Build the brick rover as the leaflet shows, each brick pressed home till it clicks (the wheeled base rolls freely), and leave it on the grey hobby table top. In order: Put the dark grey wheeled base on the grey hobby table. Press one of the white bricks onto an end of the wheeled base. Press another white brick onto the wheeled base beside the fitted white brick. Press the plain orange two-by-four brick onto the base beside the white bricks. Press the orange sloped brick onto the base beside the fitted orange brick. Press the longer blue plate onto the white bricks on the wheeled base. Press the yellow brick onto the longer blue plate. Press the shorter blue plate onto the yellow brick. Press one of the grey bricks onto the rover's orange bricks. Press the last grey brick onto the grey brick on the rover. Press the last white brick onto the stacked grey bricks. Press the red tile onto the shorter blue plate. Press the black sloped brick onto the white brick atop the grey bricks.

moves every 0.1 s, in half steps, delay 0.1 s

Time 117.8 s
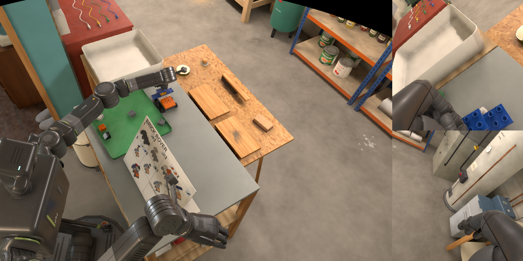C554 R518711314500600500600500503096t515488623i521606624m504606625r487607622l472604602e441707274 L471799536501600500556500417000t521456580i518457623m506456575r490460566l478462560e414753479

L500518500
Li499491503
L498510501499500503500i498491503
L498502501i498490503
L498494501
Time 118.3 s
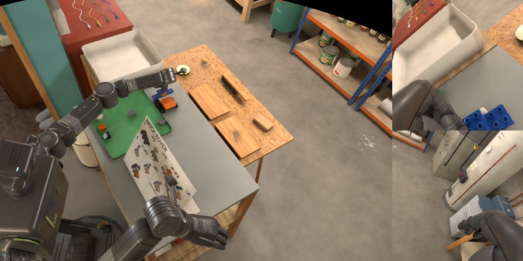C554 R518711314500600501600500503096t515488623i521606624m504606625r487607622l472604602e441707275 L471799536501600501556500417000t521457580i518457623m506456575r490460566l478462560e414752479

L498486501i499494502
L497476499i499493502
L497468497i499494502
L496470495i500499500
L497480497i500501500
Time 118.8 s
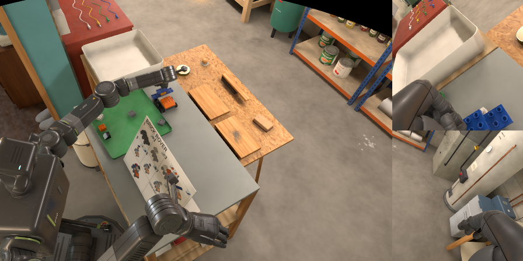C554 R518711315500600500600500503096t515488623i521606624m504606625r487607622l472604602e441707275 L471796537500600500556500417000t521456580i517450625m506456575r490460566l478462560e414751479

L497488497i500503499
L499494498
hold
hold
hold
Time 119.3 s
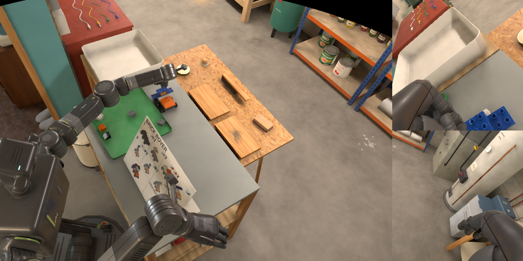C554 R518711314500600500600500503096t515488623i521606624m504606625r487607622l472604602e441707274 L471793537500600500556500417000t521456580i517452624m506456575r490460566l478462560e414750479

Lt500500502i500497501
Lt499502518i499483504m500499511
Lt497519538i501468504m499487533
Lt495542541i503453500m499459547
Lt495553526i505462498m500445539l501499500
Lt497539508i505475497m501451518
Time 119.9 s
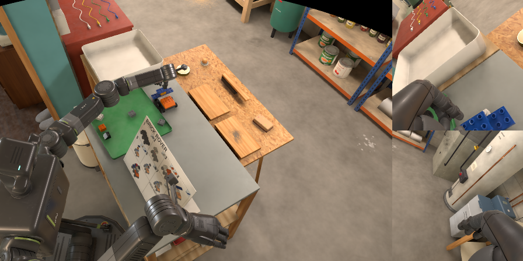C554 R518711314500600500600500503096t515488623i521606624m504606625r487607622l472604602e441707274 L471793537500600500556500417041t517481622i518417629m505434617r490460566l478462560e414750479

Lt499519498i504484496m501473502
Lt500507498m501488499
hold
hold
hold
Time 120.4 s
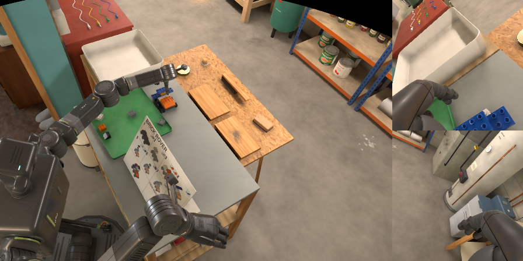C554 R518711314500600500600500503096t515488623i521606624m504606625r487607622l472604602e441707274 L471793537500600500556500417096t515512623i523394624m506394625r490460566l479461560e414750479

hold
L482496485500516500500t500489501i501505501m500505500
L465494475500532500500t500484501i501511501m500511500
L445494461500548500500t500484501i500512501m500512500
L438492453500558500500t500487500i500512500m500512500
L430496445500564500500t500487500i500511500m500512500
